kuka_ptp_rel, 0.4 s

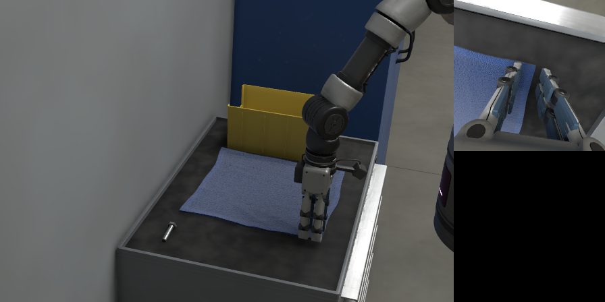R joints -38 48 98 0 34 39, 426 307 32, 0 0 -100, 2 100 0, 32. Torso joints 209. Camera 254 1658 918, 23 -85 -47, -96 -28 4

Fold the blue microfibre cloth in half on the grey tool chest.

PTP_REL {A1 0.02, A2 1.15, A3 -0.12, A4 0.01, A5 -1.03, A6 0.46}
